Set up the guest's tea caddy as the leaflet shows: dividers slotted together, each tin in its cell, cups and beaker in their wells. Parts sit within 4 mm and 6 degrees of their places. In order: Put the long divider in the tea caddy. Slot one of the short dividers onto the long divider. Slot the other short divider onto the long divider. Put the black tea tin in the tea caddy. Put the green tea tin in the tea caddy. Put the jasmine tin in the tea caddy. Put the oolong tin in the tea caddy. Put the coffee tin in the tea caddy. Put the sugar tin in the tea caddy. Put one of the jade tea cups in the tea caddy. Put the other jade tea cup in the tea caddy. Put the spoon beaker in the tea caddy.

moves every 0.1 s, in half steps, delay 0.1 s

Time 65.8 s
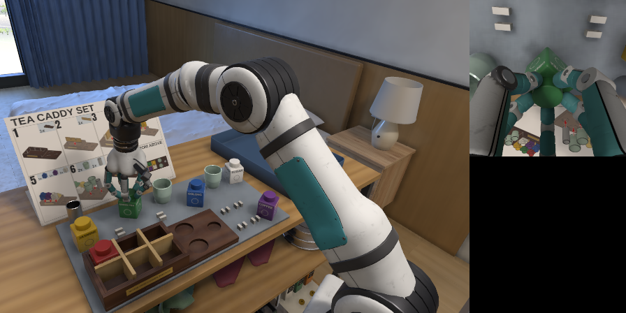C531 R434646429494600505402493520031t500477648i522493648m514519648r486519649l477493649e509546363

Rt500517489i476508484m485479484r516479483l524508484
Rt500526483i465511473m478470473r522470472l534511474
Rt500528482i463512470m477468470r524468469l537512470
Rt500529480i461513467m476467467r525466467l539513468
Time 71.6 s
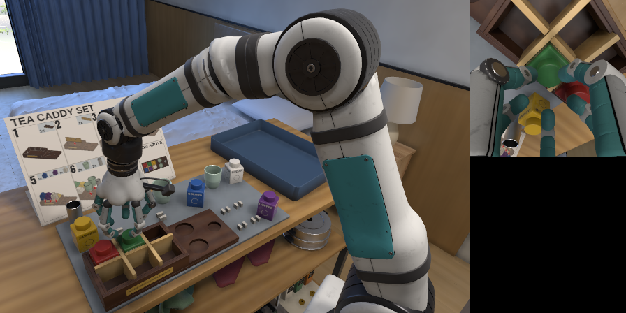C531 R443636388493600500414494450048t500468647i531490647m519526646r481526646l470490647e524527341

R413498531504488499500
R415500530504488501500
R425512527504490501500
R438522523504492501500
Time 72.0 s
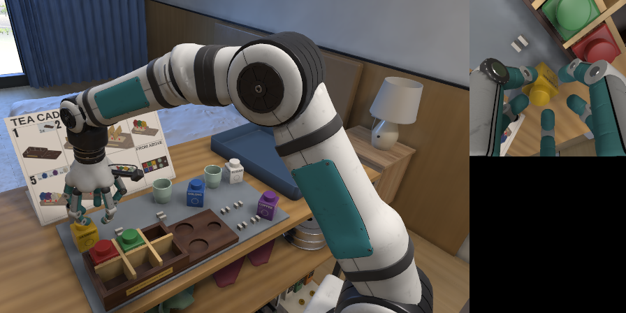C531 R424635395494600502418496443048t500468647i531490647m519526646r481526646l470490647e511536347

R464526514
R489524507
R502512501
hold
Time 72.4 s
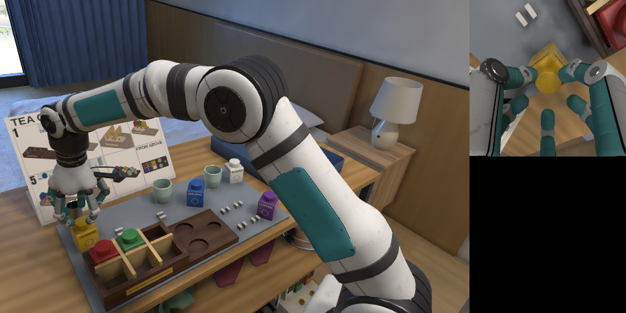C531 R415640398494600503420497440048t500468647i531490647m519526646r481526646l470490647e503543350

R502498501
hold
hold
hold
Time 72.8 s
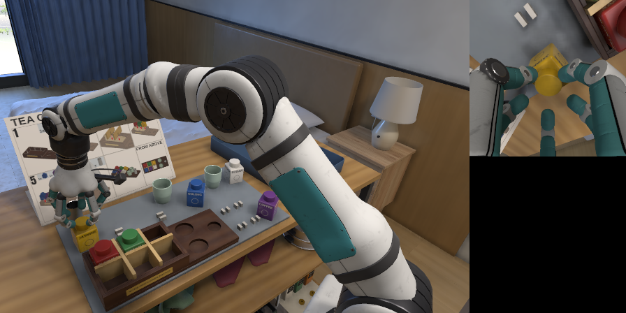C531 R415641398493600503420497440048t500468647i531490647m519526646r481526646l470490647e503543350

R503510499
R503522499502498501500
R502526501
R502520501
